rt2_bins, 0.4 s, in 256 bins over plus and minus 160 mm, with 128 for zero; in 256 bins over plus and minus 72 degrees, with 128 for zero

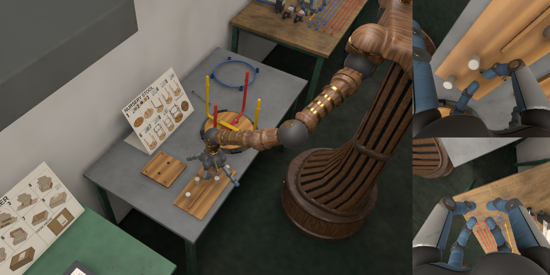R 539 -485 389, 0 0 -100, 43 -90 0, 40, tips 0 -30 179, 30 0 179, 0 30 179, -29 0 178. L 521 673 43, 0 0 -100, 0 100 0, 22, tips 0 21 163, 145 0 159, -1 -21 163, -146 0 158. Base. Camera -42 1617 1579, 35 -55 -75, -84 -54 1

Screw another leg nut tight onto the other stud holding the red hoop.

0 128 128 128 128 128 128 203 128 128 128 128 128 128 128 128 128 128 128 128 128 128 108 128 128 128 226 128 128 128 128 128 128 128 128 128 128 128 128 128 128 128
